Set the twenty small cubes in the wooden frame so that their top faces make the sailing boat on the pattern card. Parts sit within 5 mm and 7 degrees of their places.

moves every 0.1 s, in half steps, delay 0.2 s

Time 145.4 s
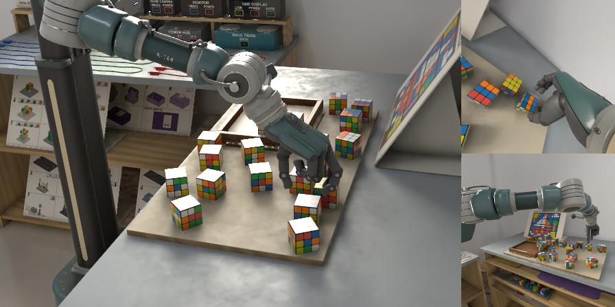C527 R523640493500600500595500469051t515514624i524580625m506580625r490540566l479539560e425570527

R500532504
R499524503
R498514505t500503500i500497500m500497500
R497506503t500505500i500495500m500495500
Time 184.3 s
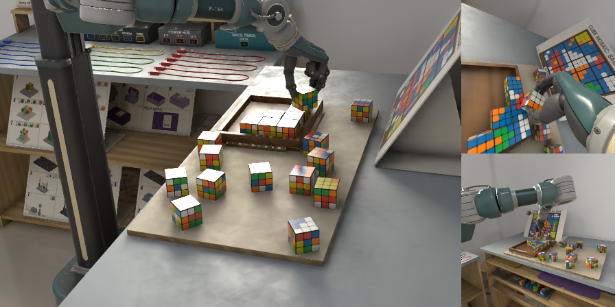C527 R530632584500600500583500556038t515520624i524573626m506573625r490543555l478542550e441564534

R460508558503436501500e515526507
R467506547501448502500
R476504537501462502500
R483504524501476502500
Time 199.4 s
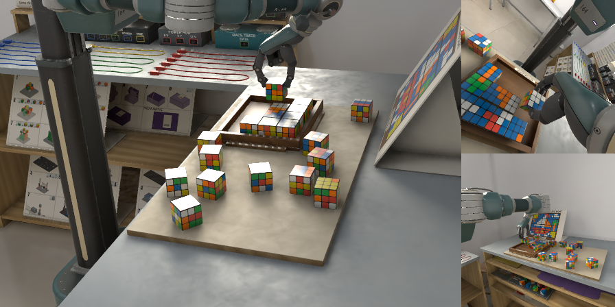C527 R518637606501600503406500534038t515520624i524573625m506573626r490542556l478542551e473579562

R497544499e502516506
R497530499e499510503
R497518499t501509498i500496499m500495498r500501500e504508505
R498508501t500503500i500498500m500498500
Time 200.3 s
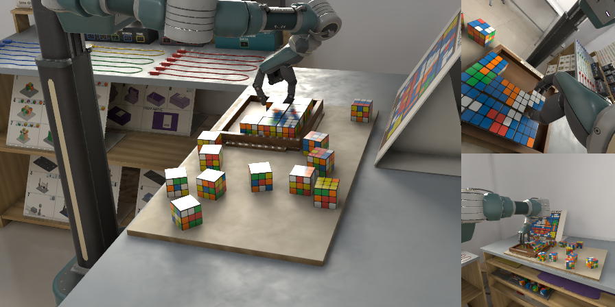C527 R517647606501600503406500534042t514518625i524575625m506575626r490542556l478542550e473583563

Ri500503500r500500501l500499501
Rt500498500r500498503l500499503
Rr500499506
R499498503499500498500
R495494504494500485500l500500502
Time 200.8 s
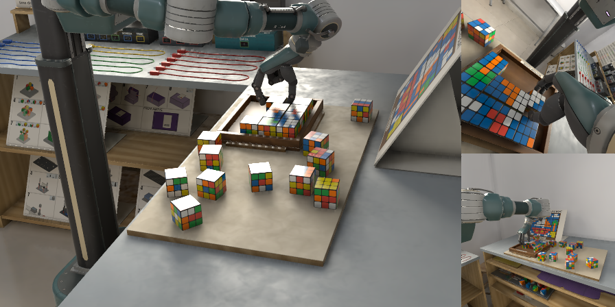C527 R517647606501600503406500534048t514515625i524578625m506579626r490541558l478541552e473583563

R493490503489500470500t501499500
R491488504486500463500t501500500r500500501
R494490502489500466500r500500502l501500502
R503494501494500479500
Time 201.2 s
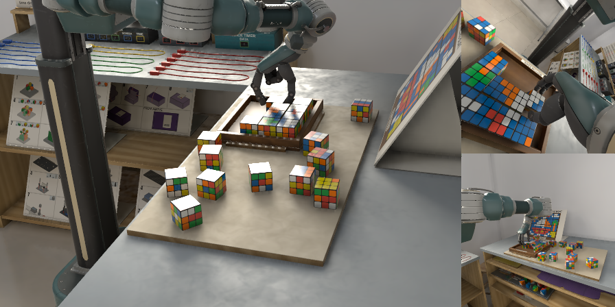C527 R517646606510599499406510534049t515515625i524578625m506579626r490541562l478541554e471581560

R512496498496500491500r500500502l501498503
R518498495r500500502l501498503
R518500495
R516500496l500500502
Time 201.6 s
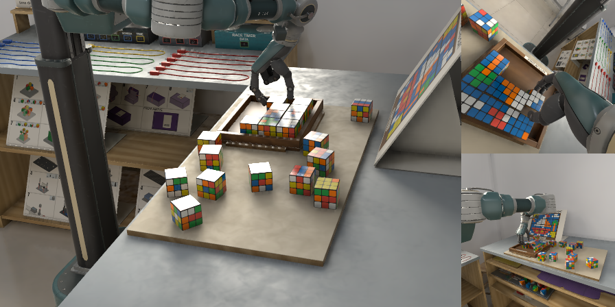C527 R518645605527596493410527533049t515515625i524578625m506579626r490541564l478540557e468578555

R514500497e508494510
R511498500e508494510
hold
R501500502
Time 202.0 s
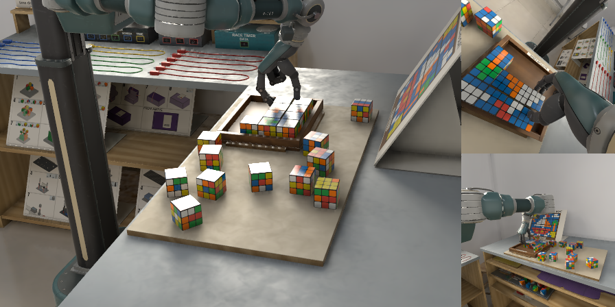C527 R522645604527596493410527533049t515515625i524578625m506579626r490541566l479539559e469578557

hold
hold
hold
R500486500506500515500m500499500
R499472498510502531500t500499500i500501500m500501500
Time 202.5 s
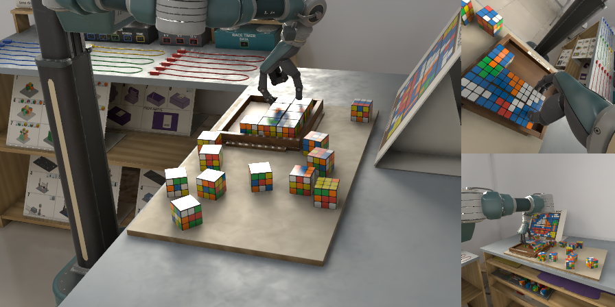C527 R523645604527596493410527533049t515515625i524579625m506579626r490541566l479539560e470577558

R503464490511508539500
R503466475507516536500
R504478443505532524500
R501492414502548510500e470504460
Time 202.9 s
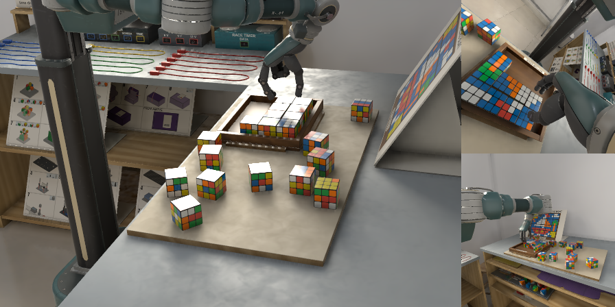C527 R522641603510599498407510536050t515514625i524579625m506580626r490541566l479539560e473578562

R499500387500562500500e454502436
R499498374499570498500e444500432
R499498368499574498500e443504436
R499500368498574501500e446504448
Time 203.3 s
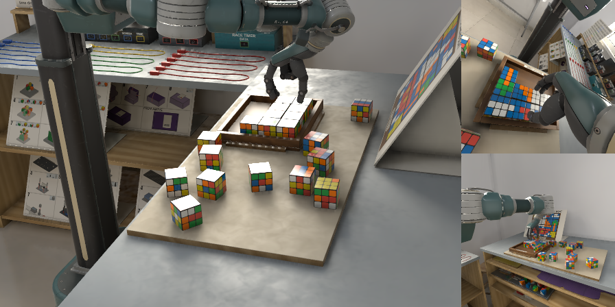C527 R523638587500600500421500562051t515514625i524580625m506580626r490541566l479539560e468579556

R499500370498574501500e454504458
R501500369497572499500e459504466
R501500369499572498500e467506474
R500502371497572499500e478508481
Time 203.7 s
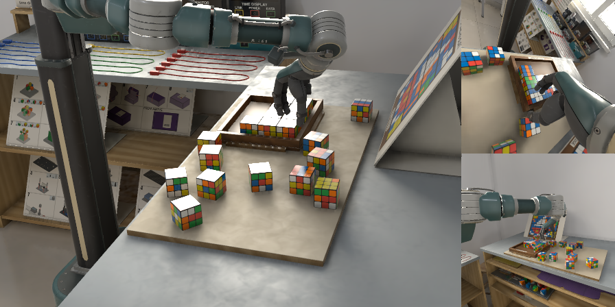C527 R523638557499600500469500595051t515514625i524580625m506580626r490541566l479539560e455579542

R500504382498566501500e485510493
R499508397497558499500e497512499
R500508423497544499500e507512508
R499506447497532499500e510508509
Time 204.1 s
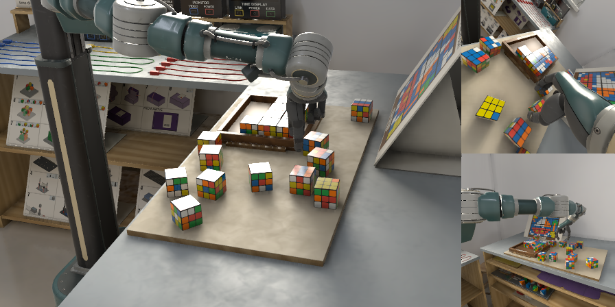C527 R523639534499600501511499599051t515514625i524580625m506580626r490541566l479539560e451580540

R498506473498518501500
R498500488
R498498501500502500500
hold
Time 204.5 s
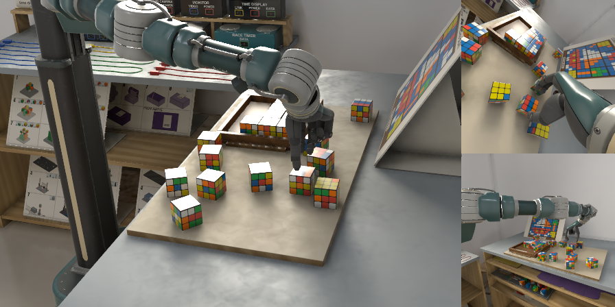C527 R524640520500600500535500593051t515514625i524580625m506580626r490541566l479539560e452582540

hold
hold
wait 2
R494496507
hold
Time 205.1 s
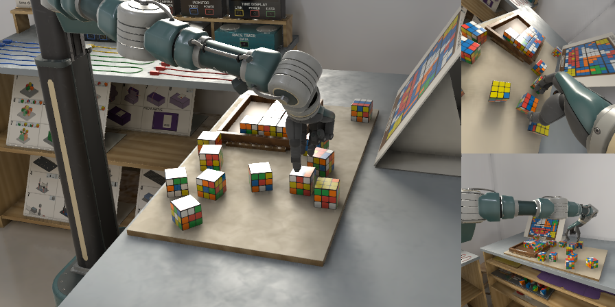C527 R524641520500600501536500593051t515514625i524580625m506580626r490541566l479539560e453582541

hold
hold
hold
R496512506
R496524506
